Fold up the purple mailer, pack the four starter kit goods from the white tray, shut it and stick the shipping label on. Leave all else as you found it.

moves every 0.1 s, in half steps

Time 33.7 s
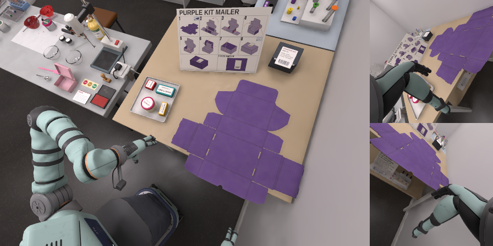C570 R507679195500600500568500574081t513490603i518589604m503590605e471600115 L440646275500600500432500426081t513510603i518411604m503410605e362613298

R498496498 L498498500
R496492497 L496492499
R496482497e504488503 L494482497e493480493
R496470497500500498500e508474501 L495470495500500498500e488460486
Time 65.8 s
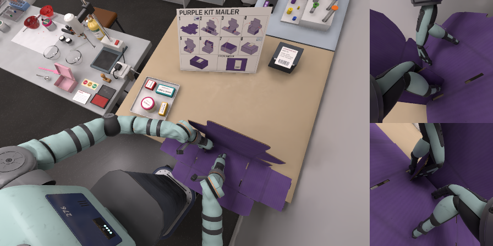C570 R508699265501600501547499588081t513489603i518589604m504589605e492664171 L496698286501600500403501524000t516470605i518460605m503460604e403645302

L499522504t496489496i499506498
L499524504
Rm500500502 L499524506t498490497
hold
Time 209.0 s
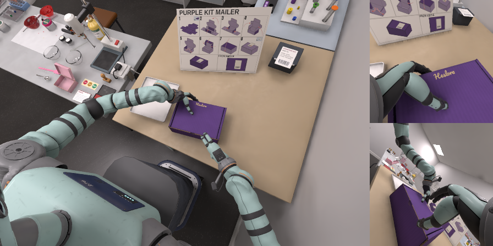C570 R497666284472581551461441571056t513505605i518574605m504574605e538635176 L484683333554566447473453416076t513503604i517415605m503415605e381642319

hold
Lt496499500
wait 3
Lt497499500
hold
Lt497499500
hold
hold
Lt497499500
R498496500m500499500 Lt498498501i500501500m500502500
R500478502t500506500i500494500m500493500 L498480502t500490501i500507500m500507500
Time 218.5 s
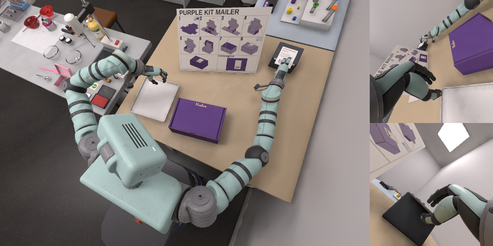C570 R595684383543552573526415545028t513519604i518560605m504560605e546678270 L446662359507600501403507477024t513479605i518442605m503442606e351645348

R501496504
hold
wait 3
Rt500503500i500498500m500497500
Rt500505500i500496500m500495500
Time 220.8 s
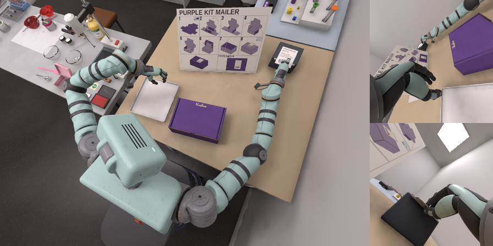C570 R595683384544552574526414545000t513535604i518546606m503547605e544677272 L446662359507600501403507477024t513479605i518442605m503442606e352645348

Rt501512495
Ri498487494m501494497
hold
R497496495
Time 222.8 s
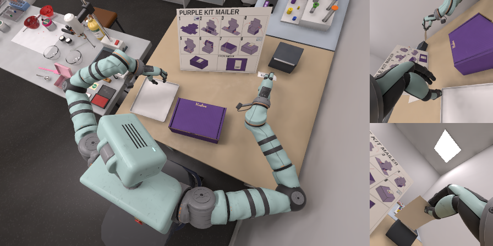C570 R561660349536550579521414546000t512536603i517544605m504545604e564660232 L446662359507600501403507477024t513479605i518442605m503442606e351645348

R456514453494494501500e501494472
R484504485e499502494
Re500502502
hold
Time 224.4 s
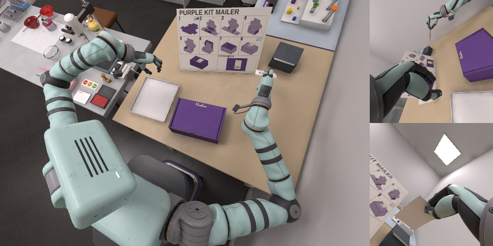C570 R555639342534552579520414547000t512536603i517544605m504545604e555656227 L446639358507600502403508477024t513479605i518442605m503442606e351621341

R500458498e481478505 L498460498e504460491
R498464500e481478505 L498464500e504464491
R498462500e481476505 L500462500e504462491
R498458498e481474505 L500458498e506460491
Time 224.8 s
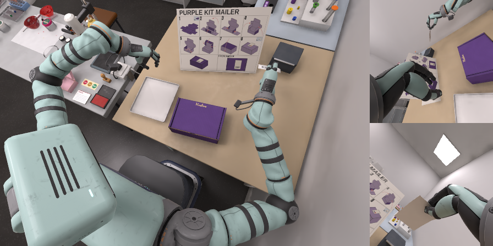C570 R555631342534552579520414547000t512536603i517544605m504545604e551650227 L446631358507600502403508477024t513479605i518442605m503442606e352612339

R500458498e481474505 L498458498e506460491
R498460498e481474507 L498460500e506462491
R498460500e481474507 L500460500e505462493
R500462500e481474507 L500460500e505462493
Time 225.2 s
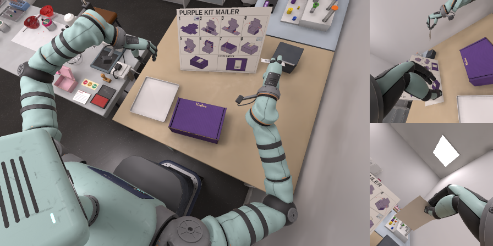C570 R555622342534551579520414547000t512536603i517544605m504545604e547644227 L446622359507600502403508477024t513479605i518442605m503442606e352602337

R500462500e481476507 L498460500e505462493
R498462498e480476509 L498462498e505464493
R498464498e478478508 L500464498e505464493
R498466500498500502500e476480508 L500466500e505466493
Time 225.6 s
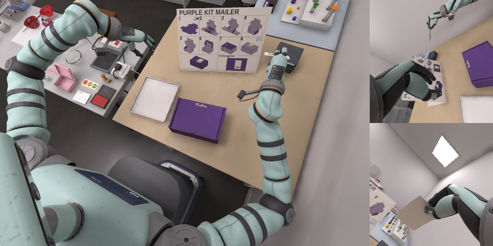C570 R555615342534552579520414547000t512536603i517544605m504545604e543639228 L446615359507600502403508477024t513479605i518442605m503442606e353593335

R500474500e474484508 L498474500e505472495
R500486498e478496508 L498486498e505484497
Re484508507 L500496500500500500500
R498498500 L500498500
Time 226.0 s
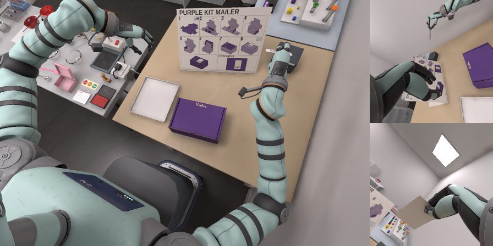C570 R555611342533553578521415549000t512536603i517544605m504545604e538638229 L446611359507600502403508477024t513479605i518442605m503442606e353590334

hold
L498494498500500500500
hold
R483500491500502500500 L502504490500504500500
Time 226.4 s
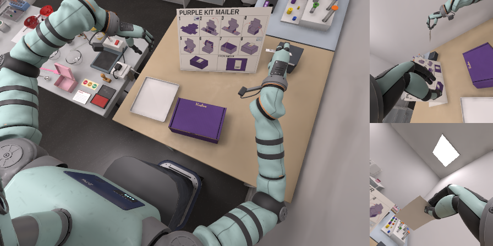C570 R555611343533553578521415549000t512536603i517544605m504545604e538638229 L446611359507600502403507477024t513479605i518442605m503442606e353590334

R439520477498504500500 L514538476499512504500
R403538464496504497500 L525570464499518506500
R389546460496504497500e440568483 L528582460499522504500
R386548457498504498500e433566480 L528582458497522504500
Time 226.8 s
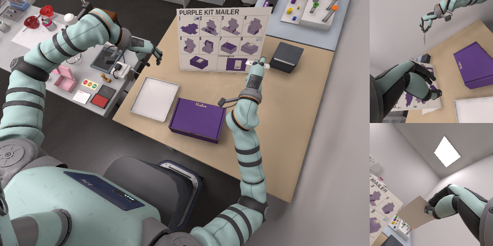C570 R537619336536554576521416550000t512536603i517544605m504545604e528650227 L451625353504600500401504489024t513479605i518442605m503442606e356597335

R388552455e426566472 L528580456499522504500
R391554454502500498500e423560464 L528578456500522502500
R393560450502496498500 L526580456500522502500
R399564451502494500500 L526578456501520504500
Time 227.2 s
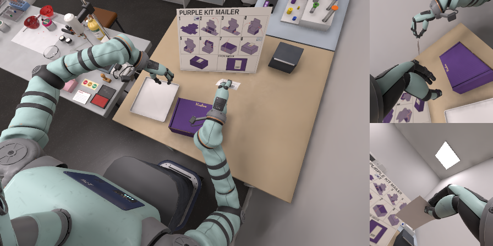C570 R513632326537553576520415549000t512536603i517544605m504545604e511664218 L457644343501600499400501506024t513479605i518442605m503442606e362609334

R407568455502490502500 L526576458502520502500
R416570456502488502500e451522432 L524572460502520502500
R430570461502488502500e465512437 L519560463502516500500
R447558470500488502500t503511496 L515544472502512500500
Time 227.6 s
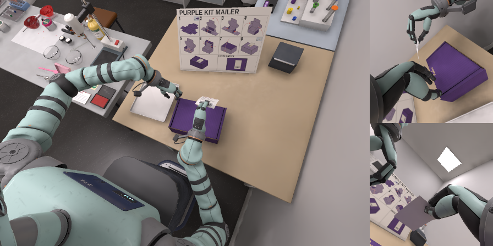C570 R495648317530552580518415549000t512536603i517544605m504545604e499669204 L462660335499600500402499521024t513479605i518442605m503442606e368619332

R470532484 L507522485
L501504494500502500500
hold
hold
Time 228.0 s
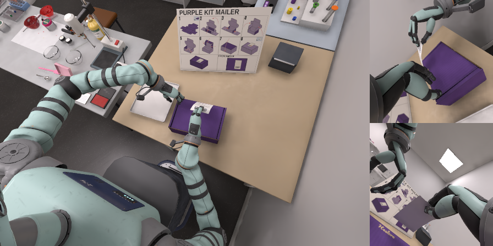C570 R491652315528553580517415550000t513536604i517544605m504545604e497670200 L463664333499600500403499524024t513479605i518442605m503442606e370621332

hold
hold
L500494498
hold
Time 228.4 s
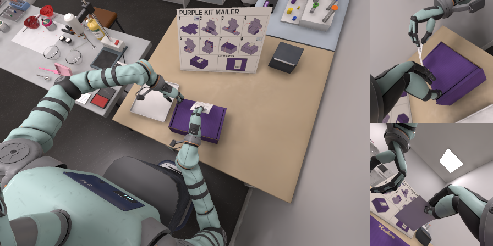C570 R491652315528553580517415550000t513536604i517544605m504545604e498670200 L463663333499600500403499523024t513479605i518442605m503442606e370620332

L500496498
hold
hold
R499520496
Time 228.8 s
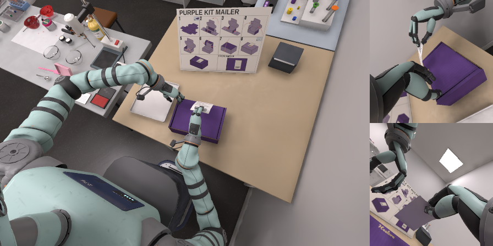C570 R491652315528553580517415550000t513536604i517544605m504545604e498670200 L463663333499600500403499523024t513479605i518442605m503442606e370620332

R499542494 L500496498
R496542489 L507498495
R493534482 L521502494
R494530479 L551512487
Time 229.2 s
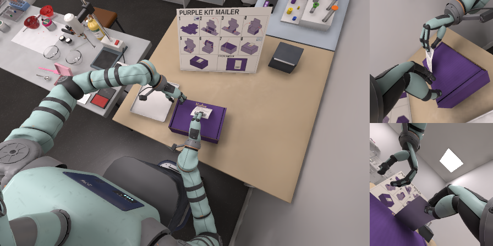C570 R490662313528553580517415550000t513536604i517544605m504545604e494670195 L467664332499600500403499523024t513479605i518442605m503442606e372621332

R494530477e494498477 L579518480
R494530477 L591522478
R496530479 L591522478
R495530483 L575522479502500498500
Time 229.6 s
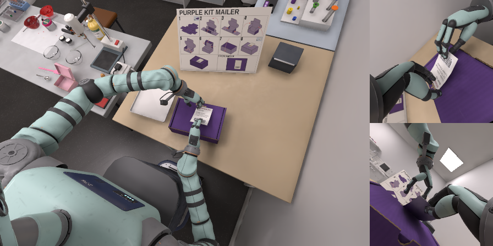C570 R489670308528553580517415550000t513536604i517544605m504545604e492670190 L487670328498600500403499524024t513479605i518442605m503442606e391624329

R495530485 L556524482
R494528489 L541524487
R495522493 L528524489
R497510495 L513522494
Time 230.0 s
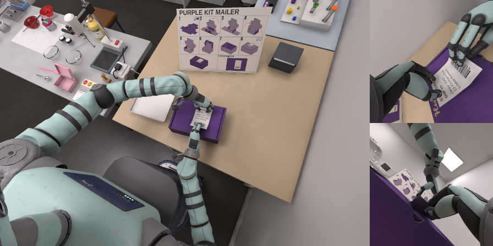C570 R489676306528553580517415550000t513536604i517544605m504545604e491669188 L495676325499600500403499524024t513479605i518442605m503442606e401626324

L502518498
L498512498
R498498500 L496508499
hold
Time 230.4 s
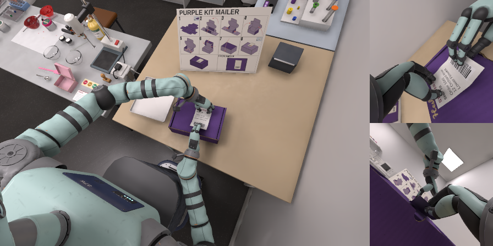C570 R488676306528553580517415550000t513536604i517544605m504545604e491669187 L496677325499600500403499524024t513479605i518442605m503443605e402627323

hold
hold
hold
hold
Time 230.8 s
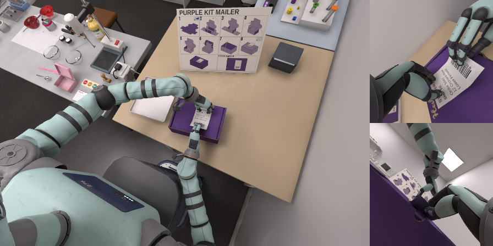C570 R488676306528553580517415550000t513536604i517544605m504545604e491669188 L496677325499600500403499524024t513479605i518442605m503443605e402627323

R500498502 Lm500499501
Lt500500499
hold
Lm500498501
Rt501511496i500490496 L496508499i500499500
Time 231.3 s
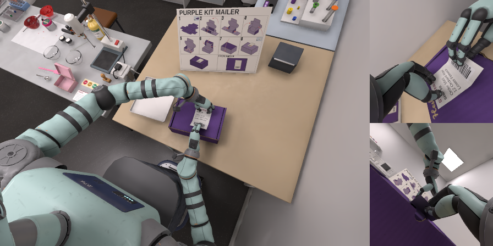C570 R488676306528553580517415550000t513536604i517544605m504545604e491669188 L496678325500600500403500524024t513480604i518443605m503443604e402627323

L496506499t500495500i500502500m500500501
L496496497t501490498i500505499m500502500
L494488491t501486497i500507498m500503499
R500494502 L486488465t500503501i500498501m500499501
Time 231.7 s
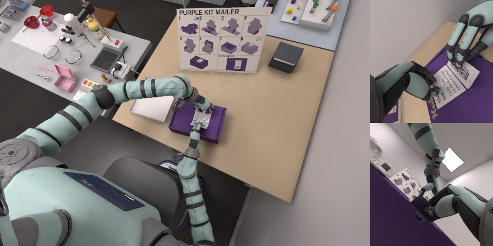C570 R489676307528553580517415550000t513536604i517544605m504545604e491669188 L495677324499600501403499523011t513470602i518448603m503445604e401627323

R500494502 L480492442m500498501
L484502456
L493508482m500499500
L499512496
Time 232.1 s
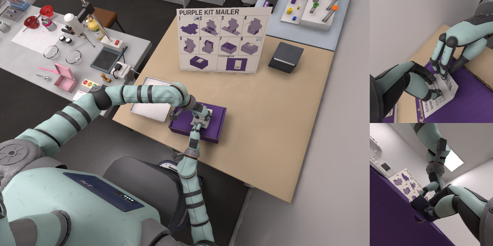C570 R489676307528553580517415550000t513535604i517543605m504545604e491669188 L493678316500600501403499523023t513479605i518443605m503443605e398629324

L498512498
L496510499
Li500498500
Lm500499501
hold
Rt501508497i500493497m500497499
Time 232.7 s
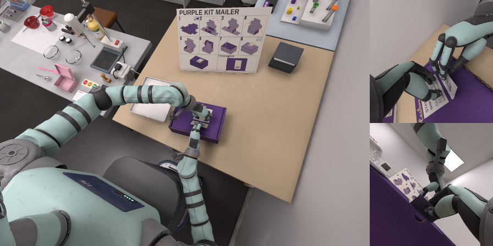C570 R489676307528553580517415550000t513535604i517543605m504545604e491669188 L493678316500600500403500524023t513479604i518443605m503443605e398629323

Rt500503499i500497499m500499500
Rt500499500i500501500m500501500 Li500498500m500498501
Rt500499500i500501500 Lt500501500
Rt500498500i500502500m500502500
Rt500498500i500503500m500503500 Li500499501
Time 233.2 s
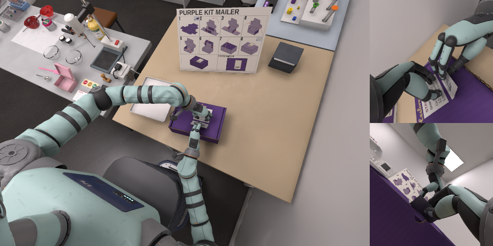C570 R489676307528553580517415550000t512533604i517545605m504546605e491670188 L493678316500600501403500524024t513479604i518442605m503443605e398629323

Rt500494500i500507500m500506500 Lm501498502
Rt501492500
Rt501492500i500505500
Rt501493500
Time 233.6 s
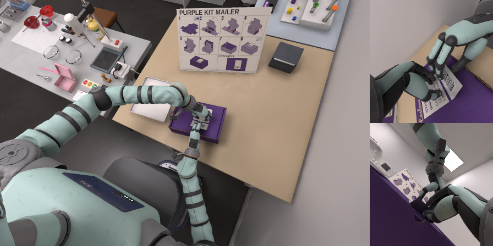C570 R489676307528553580517415550013t512526604i517552605m504552604e491669188 L493678316500600500403500523024t513479604i518442605m504443605e398629323

Rt501495501m499501501
Li501499500m500497502
hold
hold
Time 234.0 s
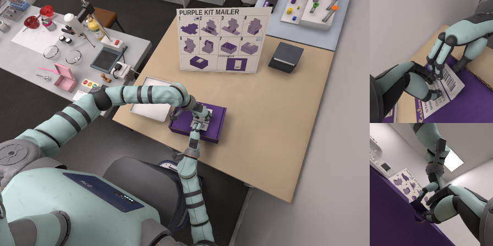C570 R489676307528553580517415550016t513523604i517552605m503552605e491669188 L493678316500600500403500523024t513479604i518442605m504443605e398629323

R501494504t501500500
R501490504 Lm500496502
R497492493t500501500 Li500499500
R491494480 Lm499496502
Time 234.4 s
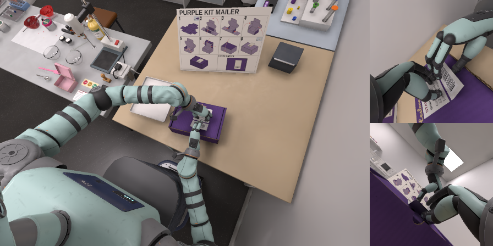C570 R489675307528553580517415550018t513522605i517552605m503552605e491669188 L493678316500600500403500524024t513479604i518442605m504443605e398629323

R489492472t500503500 Li499499500
R488490467t500504500 Lt499500501
R488492463t500505499 Li499499501m499495503
R487490461t500506499 Lt497500501m499494503
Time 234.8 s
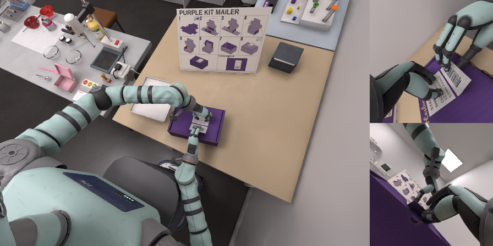C570 R486674300528553580517415550015t513525605i517552605m503552605e490668183 L493678316500600500403500524024t515479605i517441606m503443605e398629323

R487490461t500503499 Lt496501500i500501500
R488492465 Lt496501500
R493494481t500499500 Lm500494502
hold
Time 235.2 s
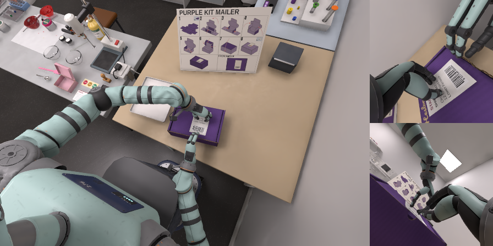C570 R484673294528553580517415550013t513526605i517552605m503552605e489666176 L493678316500600501403500524024t513479605i517442605m503443605e398629323

Lt497501499
Lm500494502
Lt497501499
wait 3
Lt500501501m500493503
hold
hold
Lt501501501
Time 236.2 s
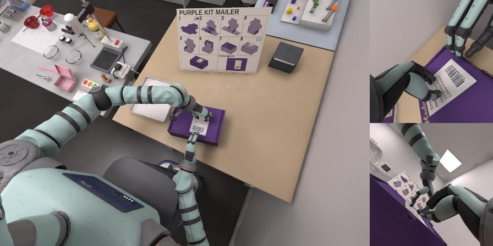C570 R484673294528553580517415550014t513526605i517552605m503552605e489666176 L493678316500600500403500524024t511479604i518442605m504443605e398629323

R506496499 L498506502
R517492497 L498498500t501501500m499493503
R525490494 L500490498500500500500t501501500
R526490491e522492492 L500482498
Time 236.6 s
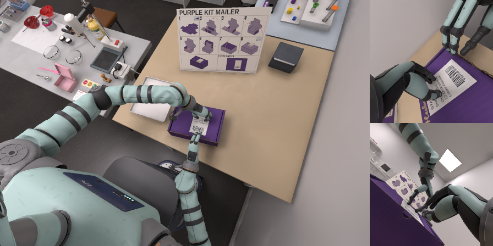C570 R488672293528553580517415550014t513526605i517552605m503552605e491665175 L493677316500600501403500524027t512480605i518442605m503438607e398629324

R530486489e526490492 L497482493m500500499
R540482493 L491488484500498500500m500505498
R546482494 L487496481
R550482495 L487500481500496502500m500504499
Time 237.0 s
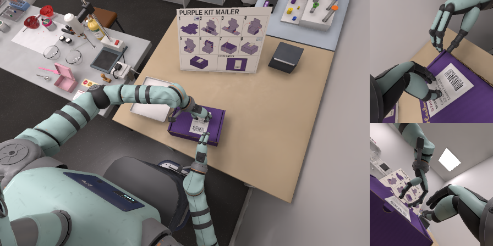C570 R497669292527553580517415550014t513526605i517552605m503552605e497663173 L491675313500600501403500523026t512480605i518442605m503440606e396628325

R549484497 L490504486t501499500
R547486498 L495510495
R545486498e531488497 L498516498
R543486498e531486497 L498518498
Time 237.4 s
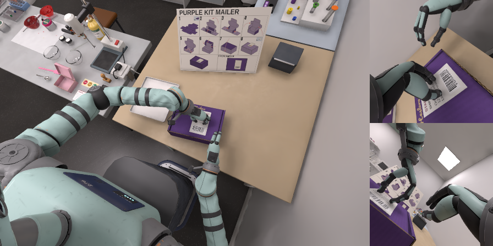C570 R508666291527553580517415550014t513526605i517552605m503552605e504660171 L490678312499600500402499521024t513479605i518442605m503442606e396630324

R531488497e521490498 L498512500
R513492498e508496499
Re502500500 L496506501m501499501
L496498501
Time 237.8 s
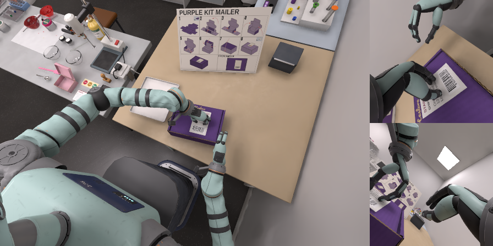C570 R512665291527553580517415550014t513526605i517552605m503552605e507658171 L491678312499600501402499521024t513479605i518443605m503443605e396630324

R498498500 L496490499
L496482499
L491480480
L483488448
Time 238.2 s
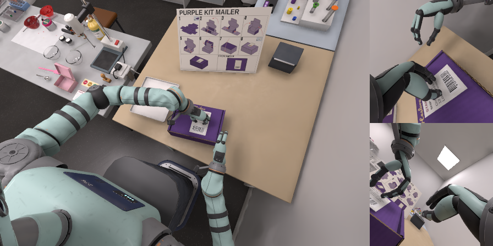C570 R513665291528553580517415550014t513526605i517552605m503552605e507658171 L490675310499600500402499521024t513479605i518442605m504442606e395629325

L481500446
L491510472
L497516493
L498518500
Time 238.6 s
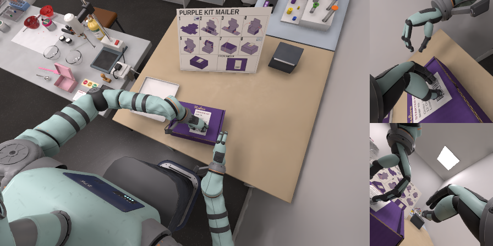C570 R512665291528553580517415550014t513526605i517552605m503552605e507658171 L488678303499600501402499521024t513479605i518442605m504442606e394631324

L498514500
L496510499
Lm499499500
hold
R500498500 Lm500499501
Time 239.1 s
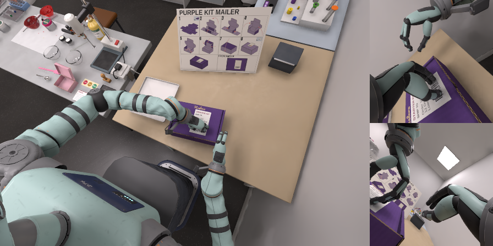C570 R512665291528553580517415550014t513526605i517552605m503552605e507659171 L488678303499600500402499521024t513479605i517443605m503443605e394632323

Li501499500m500499501
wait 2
Lt500500499
R496496497
hold
Lm500498502
